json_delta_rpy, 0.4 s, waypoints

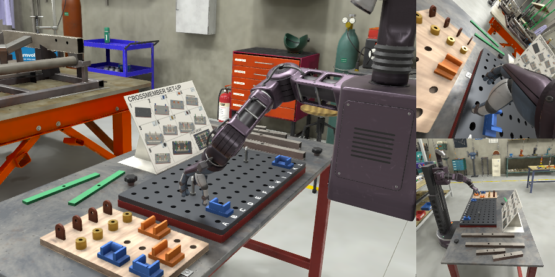R 493 -49 87, 0 -1 -100, 98 -21 0, 58, tips 12 4 105, 20 75 105, 6 75 105, -8 34 56, -18 33 50. Base. Camera -101 828 588, 51 -80 -31, -84 -55 3

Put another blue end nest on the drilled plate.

{"arm": {"position": {"x": 4.7, "y": 105.6, "z": -16.1}, "rotation": {"roll": 0.5, "pitch": 0.4, "yaw": -2.6}, "grip": 0.73, "thumb": {"thumb_x": 0.0, "thumb_y": -0.3, "thumb_z": 0.0}, "index": {"index_x": 0.0, "index_y": 0.2, "index_z": 0.0}, "middle": {"middle_x": 0.0, "middle_y": 0.2, "middle_z": 0.0}, "ring": {"ring_x": 0.0, "ring_y": 0.0, "ring_z": 0.3}, "little": {"little_x": 0.2, "little_y": 0.0, "little_z": -0.5}}, "base": {"forward": 0.1, "left": 0.0, "turn_left": 0.0}}
